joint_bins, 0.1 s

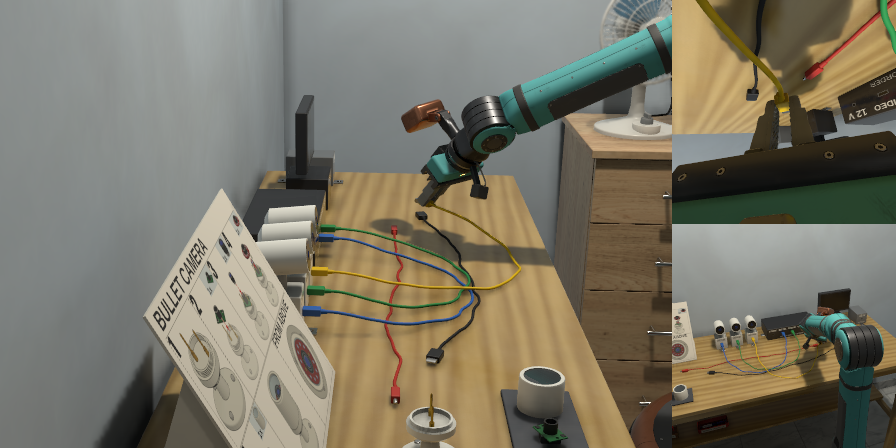R joints -14 -1 118 -42 38 67, 718 71 74, 58 -28 -76, 42 91 -1, 14. Base. Camera 117 1820 617, 40 -86 -31, -91 -42 1

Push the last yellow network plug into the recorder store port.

123 129 127 133 123 116 0 128 128 128
